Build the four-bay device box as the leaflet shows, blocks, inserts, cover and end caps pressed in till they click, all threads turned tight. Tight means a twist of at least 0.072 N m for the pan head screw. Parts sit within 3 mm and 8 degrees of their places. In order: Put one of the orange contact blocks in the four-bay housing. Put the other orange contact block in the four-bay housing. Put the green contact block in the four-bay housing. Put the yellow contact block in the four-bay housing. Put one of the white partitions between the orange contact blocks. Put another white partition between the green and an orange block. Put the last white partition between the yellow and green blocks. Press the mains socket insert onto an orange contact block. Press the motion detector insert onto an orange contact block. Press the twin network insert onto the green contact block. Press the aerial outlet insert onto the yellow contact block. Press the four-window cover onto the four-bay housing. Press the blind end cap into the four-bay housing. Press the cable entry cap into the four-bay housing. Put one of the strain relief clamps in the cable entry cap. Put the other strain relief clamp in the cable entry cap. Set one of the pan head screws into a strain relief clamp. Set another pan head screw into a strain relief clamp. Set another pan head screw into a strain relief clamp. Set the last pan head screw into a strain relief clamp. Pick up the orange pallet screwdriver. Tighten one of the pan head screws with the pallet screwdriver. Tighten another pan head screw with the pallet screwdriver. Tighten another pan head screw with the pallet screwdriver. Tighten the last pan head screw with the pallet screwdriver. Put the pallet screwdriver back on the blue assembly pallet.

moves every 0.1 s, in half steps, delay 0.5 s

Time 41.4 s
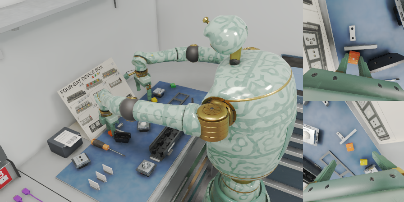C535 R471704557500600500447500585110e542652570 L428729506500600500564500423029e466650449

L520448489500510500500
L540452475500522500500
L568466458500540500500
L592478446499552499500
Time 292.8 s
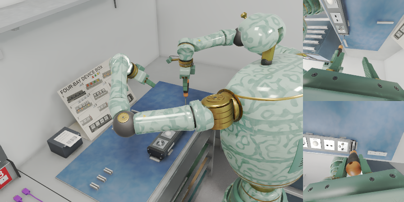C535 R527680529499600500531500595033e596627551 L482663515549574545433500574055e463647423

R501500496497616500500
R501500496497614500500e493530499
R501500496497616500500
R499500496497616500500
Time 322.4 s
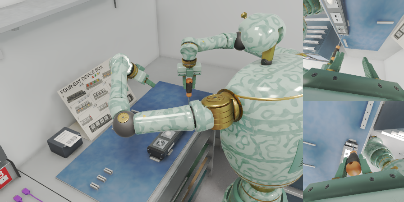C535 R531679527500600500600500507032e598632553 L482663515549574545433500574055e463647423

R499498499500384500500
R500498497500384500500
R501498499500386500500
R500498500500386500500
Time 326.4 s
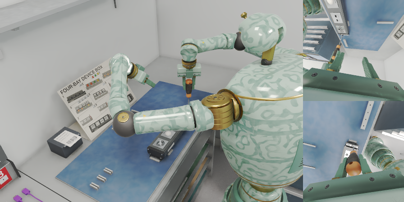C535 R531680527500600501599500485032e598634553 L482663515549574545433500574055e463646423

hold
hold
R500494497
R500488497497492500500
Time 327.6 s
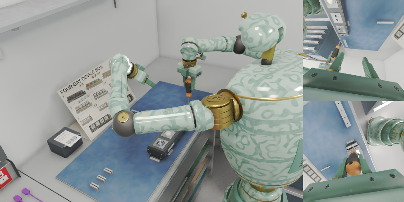C535 R531679526500600500579500438032e597638553 L482663515549574545433500574055e463646423

R499498501500384500500
R500498500500386500500
R500498500500384500500
R499498499500384500500
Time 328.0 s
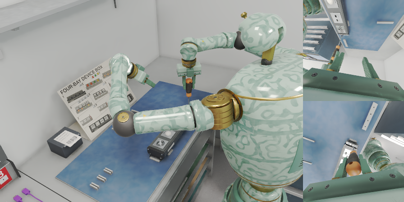C535 R531679527500600500599500517032e598632553 L482663515549574545433500574055e463646423

R500498497500384500500
R500498497500386500500
R500498497500384500500
R500498497500384500500
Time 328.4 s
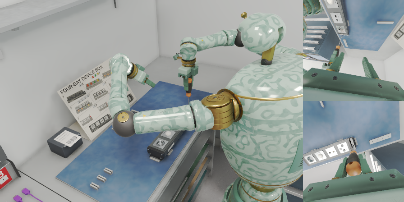C535 R531679527501600500553500585032e598628552 L482663515549574545433500574055e463646423

R500498497500384500500
R501498499500386500500e501492499
R501498499500384500500
R503498500500386500500
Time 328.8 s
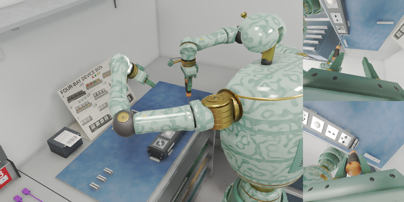C535 R530679527501600500483500598032e598624551 L482663515549574545433500574055e463646423

R503498500500386500500
R504498499500386500500
R501498496501384499500
R500500497501392499500
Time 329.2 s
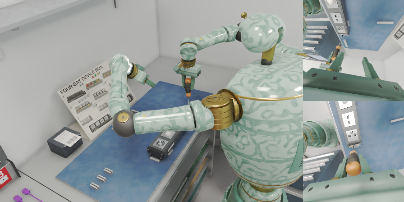C535 R530679526500600500415500553032e598621550 L482663515549574545433500574055e463646423

R503506500500432500500
R503510500500482500500
R500508500500538500500
R497504497500580500500e499516504
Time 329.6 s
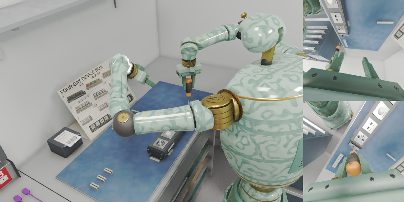C535 R531679526500600500407500463032e599618550 L482663515549574545433500574055e463647423

R500502500499602501500
R499500501499606501500
R499500501499606501500
R500500497501604501500
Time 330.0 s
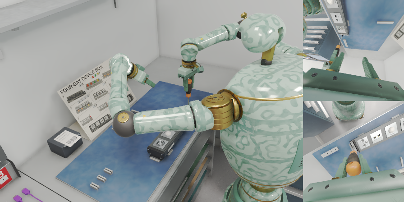C535 R531680526500600500427500432032e599618550 L483663515549574545433500574055e463647423

R503500500500604503500
R501500501499606501500
R500500503497606500500
R501500499500606500500e499520504
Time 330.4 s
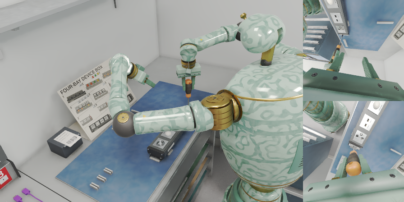C535 R530680526501600500400501498032e598620550 L482663515549574545433500574055e463647423

R501500499500604500500
R501500499500604500500
R504500499499606501500
R504500499499604501500
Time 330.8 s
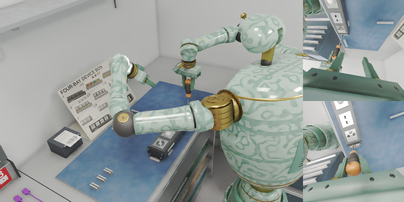C535 R530680527500600500426500567032e598622551 L482663515549574545433500574055e463647423

R503500500497604500500
R504500499497604500500
R504500499497606500500
R503502497497606500500
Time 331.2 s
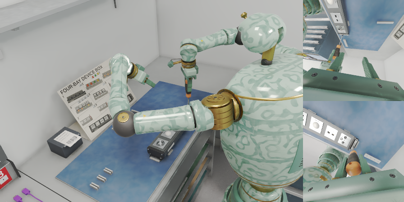C535 R530680527500600501493499600032e598625552 L482663515549574545433500574055e463646423

R503502497497606500500e492526500
R504502496497606500500
R501502496497606500500
R500502497496600499500
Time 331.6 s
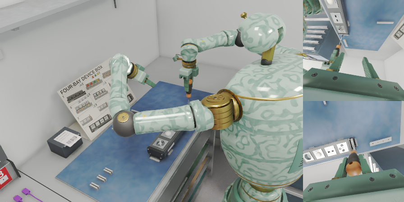C535 R531680527499600501564500577032e598628553 L482664515549574545433500574055e463646423

R500502497496566499500
R501502496497528500500
hold
hold
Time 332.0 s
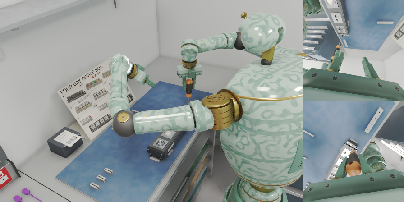C535 R531680527499600501598500522032e598632553 L482663515549574545433500574055e463646423

R503502497497486500500
R503498497497472500500
R500486500496478499500
R503474497496488499500
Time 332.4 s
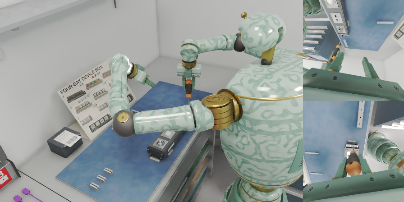C535 R531680527500600501597500475032e597634553 L482663515549574545433500574055e463646423

R517474486499482499500
R531482480500464500500
R526490486500432500500
R510496493500402500500
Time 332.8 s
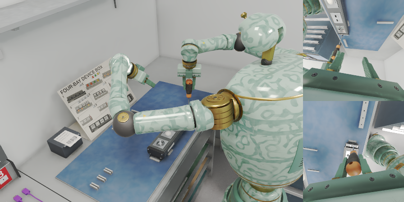C535 R531680527499600501599501484032e598634553 L482664515549574545433500574055e463646423

R500500500500388500500e500484497
R497498500500386500500
R499498501500386500500
R500498497501386501500
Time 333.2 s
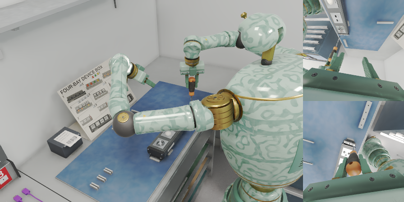C535 R535676524500600500600500507032e600631554 L482663515549574545433500574055e463646423

R500498497501384501500
R499498499500384500500
R501498499500386500500
R501498499500386500500e501492499
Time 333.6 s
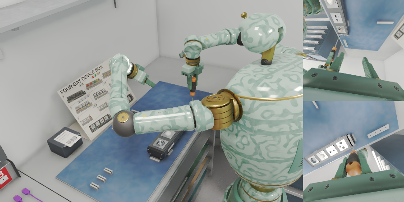C535 R535676524501600500565500576032e601627554 L482663515549574545433500574055e463646423

R500498500500386500500
R501498499500386500500
R501498499500384500500
R501498499500384500500
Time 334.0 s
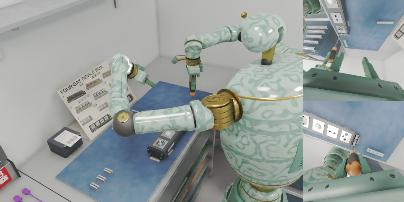C535 R535676524500600500486500599032e601622553 L482663515549574545433500574055e463646423

R501498499500384500500
R500498497501384499500
R500498497501384499500
R503498497500386500500
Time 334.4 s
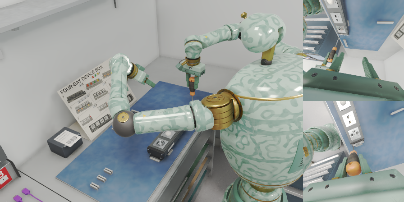C535 R535676524500600500418500557032e601620552 L482663515549574545433500574055e463646423

R503498500500386500500
R503498500500394500500
R503498500500430500500
hold
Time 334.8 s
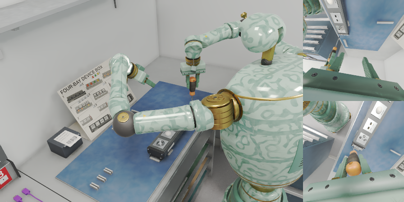C535 R535676523500600500403500476032e602617551 L482663515549574545433500574055e463646423

hold
hold
R499500499500538500500e497510503
R499500499500576500500
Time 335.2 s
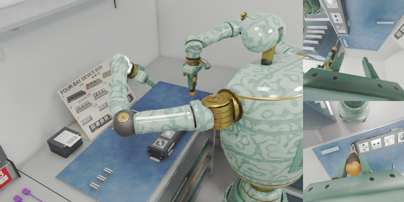C535 R535676523500600500447500415032e602614550 L482663515549574545433500574055e463646423

R501500499500596500500
R499498499500596500500
R499498499500596500500
R500498500500594500500
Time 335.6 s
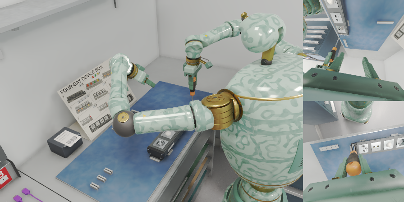C535 R536676523500600500450500414032e602614551 L482663515549574545433500574055e463646423

R500498500500594500500
R500500500500592500500
R503508497501572501500
R504518499501548501500
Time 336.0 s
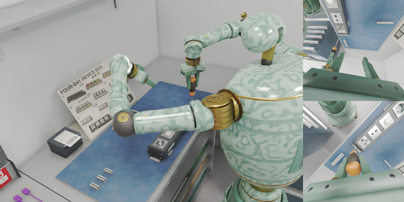C535 R535676523500600500407500464032e601616551 L482663515549574545433500574055e463646423

R501520501500526500500
R501516501500516500500
R500508500500546500500e500518506
R504506501499586501500
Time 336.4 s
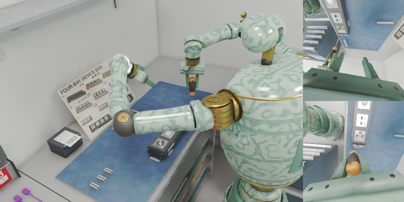C535 R535676523501600500405501530032e601617551 L482663515549574545433500574055e463646423

R504504501499608501500
R500504500499612499500
R500504500499614499500
R501504501499614499500
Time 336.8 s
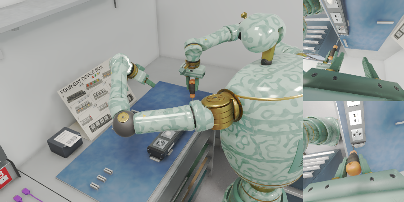C535 R535680524500600500413500549032e601620552 L482663515549574545433500574055e463646423

R506504500499612501500
R506504500499612501500e501528507
R501504499499612499500
R503504497499614499500
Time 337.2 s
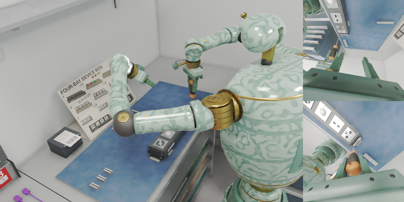C535 R535680524500600500472500596032e601623553 L482663515549574545433500574055e463647423

R504504499497614500500
R504504499497614500500
R503504497497612500500
R503504497497614500500e496532501
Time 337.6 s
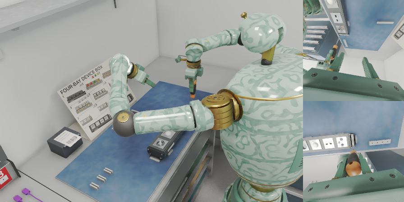C535 R536680524499600501551500586032e601627554 L482663515549574545433500574055e463646423

R503504497497614500500
R503504497497612500500
R503504497497612500500
R501504496497606500500
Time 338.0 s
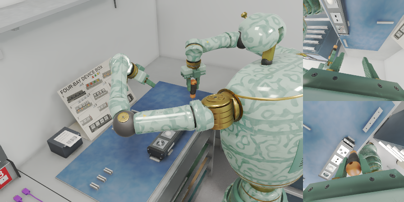C535 R536680524500600501598500521032e601631555 L483663515549574545433500574055e463646423

R503504497497568500500
R501502499497526500500
hold
R500502497499500499500
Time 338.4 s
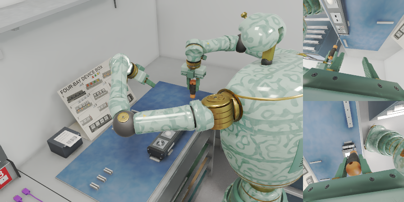C535 R536680524500600501582501443032e600637555 L482663515549574545433500574055e463646423

hold
hold
R501496499
R501490499497490500500
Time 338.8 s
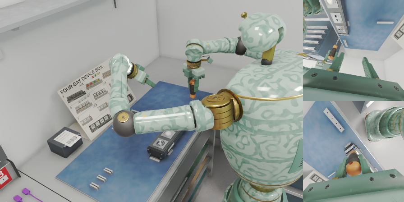C535 R536680524500600501552501415032e600640555 L482663515549574545433500574055e463646423

R500490497499452499500e500490500
R501494499500412500500
R501498501500390500500
R500498503500386500500
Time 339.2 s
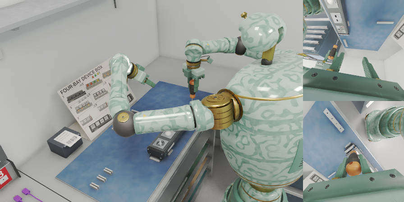C535 R536680524500600501552501415032e599640555 L482663515549574545433500574055e463646423

R499498501500384500500
R499498501500386500500
R500498500500386500500
R500498500500386500500
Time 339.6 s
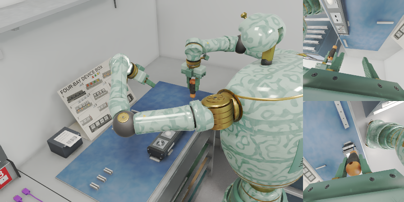C535 R536679524500600500583500444032e600638555 L482663515549574545433500574055e463647423

R500498500500384500500e504482499
R499498499500384500500
R499498499500384500500
R499498499500386500500
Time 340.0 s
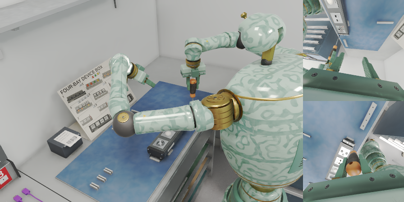C535 R536679524501600500597499525032e600632555 L482663515549574545433500574055e463646423

R501498499500386500500
R503498500499384501500
R503498500499386501500e503492500
R501498499500386500500
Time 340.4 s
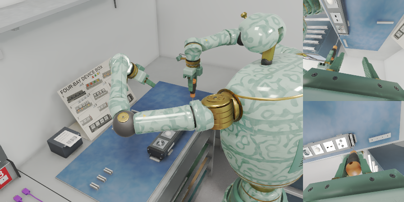C535 R535679524501600500546500589032e601627554 L482663515549574545433500574055e463646423

R503498497501386501500
R500498497500384500500
R501498499500384500500
R500498497501384499500
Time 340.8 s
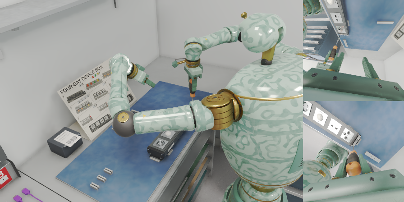C535 R535679524500600500465500594032e601623553 L482663515549574545433500574055e463646423

R500498500500386500500
R503498500500384500500
R503498500500384500500
R504500496503392500500
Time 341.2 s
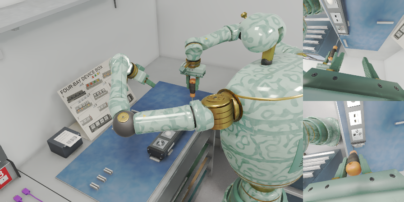C535 R535679524500600500407500537032e602620553 L482663515549574545433500574055e463646423

R501506499500430500500
R501510499500482500500
R500508500500542500500e500516506
R499504499500588500500
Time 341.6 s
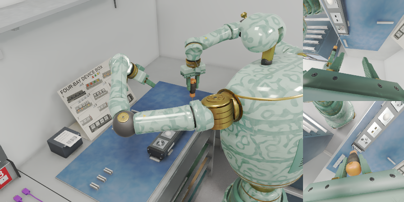C535 R536679524500600500410500456032e602617552 L482663515549574545433500574055e463646423

R499504499500612500500
R500502500499618501500
R501502501499618501500
R501502501499616501500
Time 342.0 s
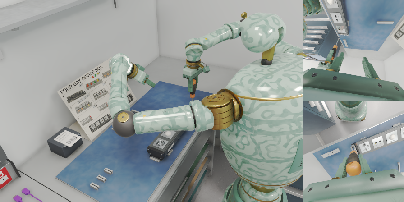C535 R536680524500600500434500425032e602616551 L482663515549574545433500574055e463646423

R500502500500616500500
R501502499500616500500
R501502499500620500500e497526506
R499502501499618499500
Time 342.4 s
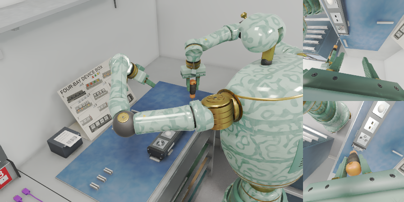C535 R536680524500600500400500497032e601619552 L482663515549574545433500574055e463646423

R503502503497618500500
R506502500499616501500
R504502499500616500500
R501502499499616499500
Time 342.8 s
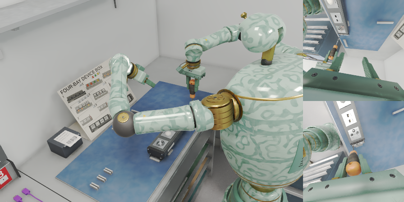C535 R535680524500600501430499572032e601621553 L482663515549574545433500574055e463646423

R501502499499618499500
R506502500497618500500
R504502499497616500500
R504502499497616500500
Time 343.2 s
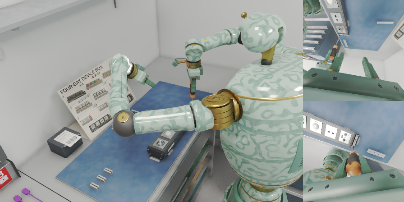C535 R536680524499600500507500600032e601626554 L482663515549574545433500574055e463646423

R501502496499616499500e496530501
R501502496499616499500
R503502497497616500500
R503502497497616500500
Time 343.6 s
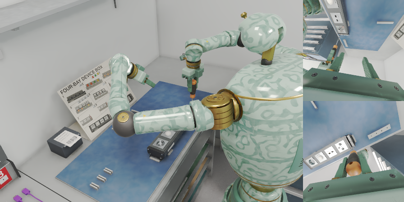C535 R536680524499600500579500561032e601629555 L482663515549574545433500574055e463646423

R503502497497618500500
R503502497497610500500
R503502497497570500500
R500502497499528499500
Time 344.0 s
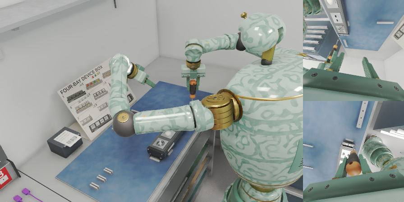C535 R536680524500600501599500483032e600634555 L482664515549574545433500574055e463646423

R500502497499506499500
hold
hold
R503496497
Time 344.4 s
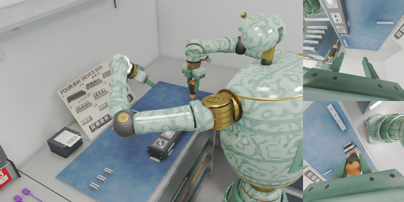C535 R536680524500600501558501418032e600639555 L482663515549574545433500574055e463646423

R503490500497492500500
R500490497499454499500e504490501
R501494499500412500500e504482501
R500498500500390500500
R500498503500386500500
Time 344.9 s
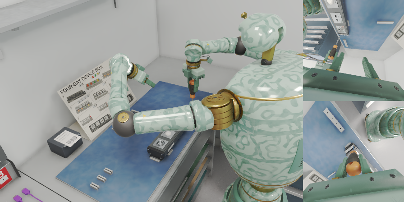C535 R536680524500600501553501415032e599640555 L482663515549574545433500574055e463646423

R499498501500386500500
R501498499501384501500
R501498499501386501500
R500498500500386500500e501484499
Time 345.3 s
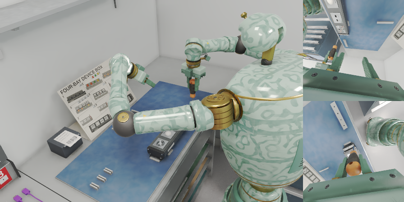C535 R536679524500600500577500436032e600638555 L482663515549574545433500574055e463646423

R500498500500386500500
R499498501500384500500
R500496500500384500500
R500498500500384500500
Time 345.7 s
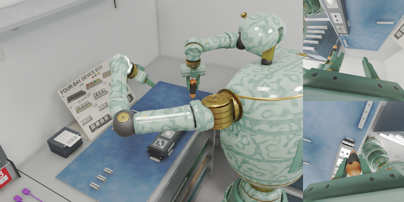C535 R536679524500600500599500515032e601632555 L482663515549574545433500574055e463646423

R499498499500386500500
R499498499500384500500
R501498499500384500500
R503498497500384500500
